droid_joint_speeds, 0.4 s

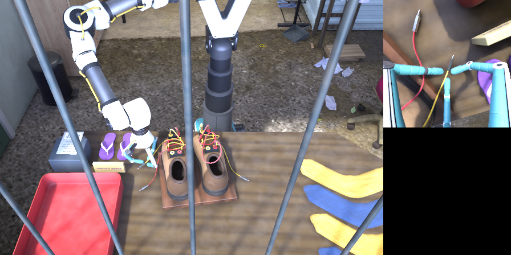R joints 87 65 -118 90 -92 58 0, 471 -384 779, 0 0 -100, -90 -43 -1, 19, tips 0 -16 167, 14 8 168, -14 8 168. Torso joints 402. Base. Camera 1298 -304 1835, -69 8 -72, 14 99 -2

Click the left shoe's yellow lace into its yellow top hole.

[0.00, 0.00, 0.00, 0.00, 0.00, 0.00, 0.00, 0.98, 0.000, 0.022, -0.002, -0.020, -0.011, 0.000, 0.022, -0.013, -0.003, 0.000, 0.000, 0.000, 0.000]
